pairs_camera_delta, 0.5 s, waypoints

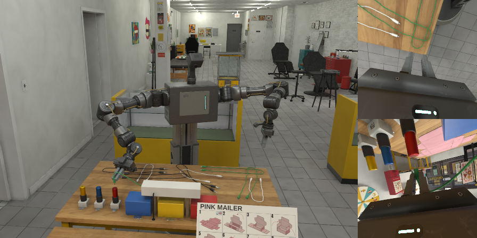R -340 316 1589, -39 65 -65, 91 13 -40, 10. L 555 170 1954, -14 94 30, 9 -29 95, 23. Base. Camera 943, 0 -96 -30

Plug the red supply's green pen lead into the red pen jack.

R: position x=+0 y=+6 z=+0 rotation rx=-0.4 ry=+0.1 rz=+0.1 grip=-10 | L: position x=+0 y=+0 z=+0 rotation rx=+0.0 ry=+0.1 rz=+0.1 | base forward=+0 left=+0 turn_left=+0.0
